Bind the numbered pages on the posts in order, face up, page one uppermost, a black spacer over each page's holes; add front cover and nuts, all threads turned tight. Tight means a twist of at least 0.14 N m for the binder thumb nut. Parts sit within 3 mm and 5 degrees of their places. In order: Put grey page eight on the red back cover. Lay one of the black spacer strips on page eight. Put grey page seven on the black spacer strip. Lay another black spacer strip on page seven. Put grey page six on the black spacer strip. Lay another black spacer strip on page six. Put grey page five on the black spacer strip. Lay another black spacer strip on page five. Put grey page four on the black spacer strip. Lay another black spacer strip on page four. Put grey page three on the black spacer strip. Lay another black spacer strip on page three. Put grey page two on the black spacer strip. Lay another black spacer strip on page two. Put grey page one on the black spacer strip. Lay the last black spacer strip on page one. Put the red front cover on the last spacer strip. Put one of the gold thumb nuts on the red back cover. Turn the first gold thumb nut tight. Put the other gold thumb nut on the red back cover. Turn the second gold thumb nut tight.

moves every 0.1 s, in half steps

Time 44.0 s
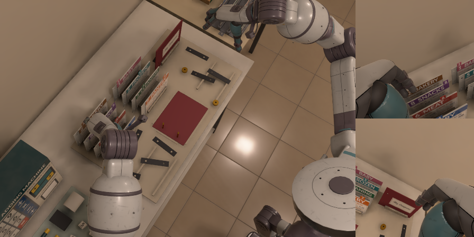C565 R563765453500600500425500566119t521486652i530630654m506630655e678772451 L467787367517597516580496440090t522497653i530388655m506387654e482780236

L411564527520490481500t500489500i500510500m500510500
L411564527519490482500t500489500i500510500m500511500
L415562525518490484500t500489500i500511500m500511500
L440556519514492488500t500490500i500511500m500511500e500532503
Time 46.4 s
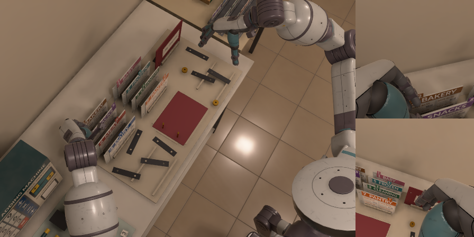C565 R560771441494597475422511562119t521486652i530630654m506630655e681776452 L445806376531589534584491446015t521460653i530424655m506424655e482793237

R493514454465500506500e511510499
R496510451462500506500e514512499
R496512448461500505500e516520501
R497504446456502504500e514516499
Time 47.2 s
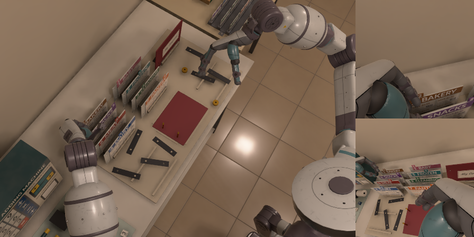C565 R558772415487562423422542547119t521486652i530630654m506630655e687782451 L445806375531589534584491446016t521460653i530424655m506424655e482793236

R502474453440508497500e521518498
R504466457437510495500e521520498
R505464464434510492500e525518496
R504456471432510492500e527514494
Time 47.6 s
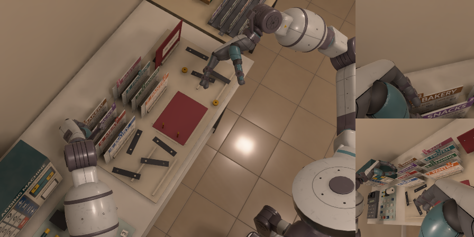C565 R558761404482517403427564525119t521486652i530630654m506630655e692785451 L445806376531589534584491446016t521460653i530424655m506424655e482793236

R503452481429510489500e525520496
R504452493427510485500e522524496
R500450506425512481500e524520495
R500448518424512480500e528514493
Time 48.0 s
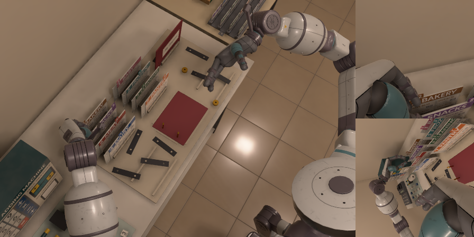C565 R558749403473469409436577493119t521486652i530630654m506630654e697789450 L445806376531589534584491446016t521460653i530424655m506424655e482793236

R499452531422510478500e528516493
R494454543419510476500e525516493
R489462554417510473500e525516493
R485468564415510472500e525512493
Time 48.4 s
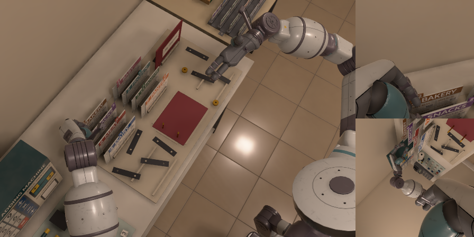C565 R557739412459433438447573457119t521486652i530630654m506630655e702792448 L445806375531589534584491446016t521460653i530424655m506424655e482793236

R478474575412510469500
R472482582406510464500
R463496585402510460500
R456510584397508458500
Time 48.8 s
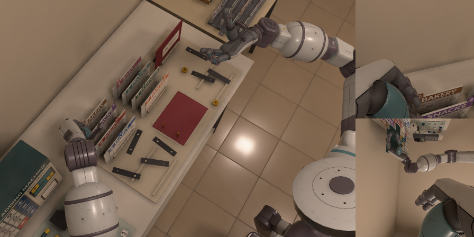C565 R548734434434425501458536416119t521486652i530630654m506630654e705795447 L445806375531589534584491446016t521460653i530424655m506424655e482793236

R453524576399506457500
R452538565402504457500
R457546553407504459500
R462554539412506461500
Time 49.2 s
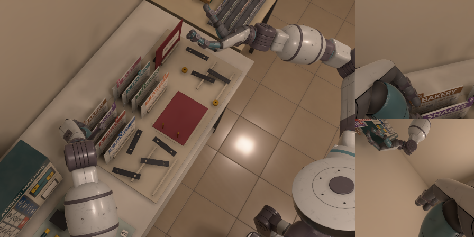C565 R538744450418465545458484410119t521486652i530630654m506630654e703796448 L445806375531589534584491446016t521460653i530424655m506424655e482793236

R467558524417506463500
R472558513423506463500
R478558507429508465500
R483552501436510466500e473496506
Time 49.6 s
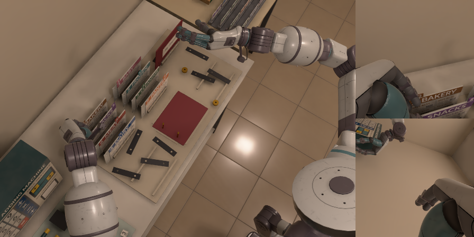C565 R532759453418516555445451432119t521486652i530630654m506630654e699796449 L445806375531589534584491446016t521460653i530424655m506424655e482793237

R487550494440512468500e475492507
R495544487445514469500e478488507
R501544484449514470500
R503538481453516471500
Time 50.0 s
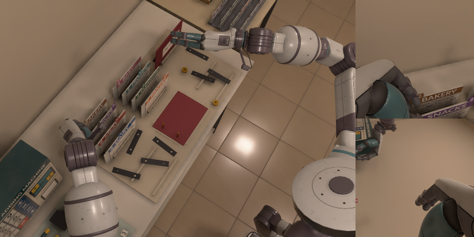C565 R532769451429550549430443457119t521486652i530630654m506630654e694794450 L445806375531589534584491446016t521460653i530424655m506424655e482793237

R507538480456516471500
R513536477458516472500
R517532475459518474500
R519530474463518475500
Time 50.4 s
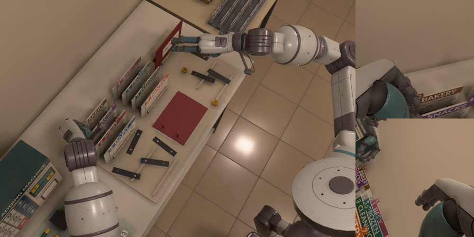C565 R535778446447577536415449485119t521486652i530630654m506630654e689793451 L445806376531589534584491446016t521460653i530424655m506424655e482793237

R521528473468518473500
R523524475470518476500
R524520473473518476500
R526520475475518477500
